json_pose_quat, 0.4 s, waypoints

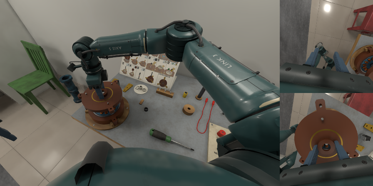R 497 35 150, 1 0 -100, 99 -16 1, 49. L 331 328 181, 0 0 -100, 70 -71 1, 46. Base. Head -18 46. Camera 106 -25 505, 66 -22 -72, -32 -95 0
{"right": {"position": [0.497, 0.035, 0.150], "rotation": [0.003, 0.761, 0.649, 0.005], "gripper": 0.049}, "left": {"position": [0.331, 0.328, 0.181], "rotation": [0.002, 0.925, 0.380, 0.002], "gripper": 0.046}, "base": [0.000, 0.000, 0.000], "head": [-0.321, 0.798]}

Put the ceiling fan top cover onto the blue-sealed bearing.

{"right": {"position": [0.497, 0.035, 0.108], "gripper": 0.039}, "left": {"position": [0.331, 0.327, 0.182]}}
